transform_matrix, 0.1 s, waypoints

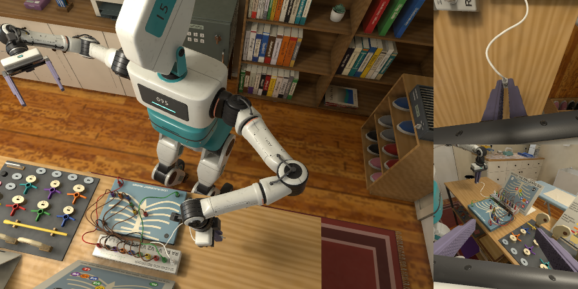R 309 -432 353, 42 79 -44, 88 -47 0, 128. L 400 362 133, -14 28 -95, -89 -45 0, 11. Base. Camera 639 459 1145, -48 -24 -84, -47 88 2
right matrix: 0.207 0.883 0.420 0.309 0.387 -0.469 0.794 -0.432 0.898 -0.002 -0.439 0.353; gripper: 0.128
left matrix: 0.426 -0.894 -0.138 0.400 -0.850 -0.448 0.276 0.362 -0.309 0.000 -0.951 0.133; gripper: 0.011
base: 0.000 0.000 0.000

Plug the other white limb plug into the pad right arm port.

right matrix: 0.208 0.883 0.420 0.309 0.388 -0.469 0.794 -0.431 0.898 -0.002 -0.440 0.353
left matrix: 0.442 -0.891 -0.102 0.404 -0.869 -0.453 0.197 0.352 -0.221 0.002 -0.975 0.145; gripper: 0.000
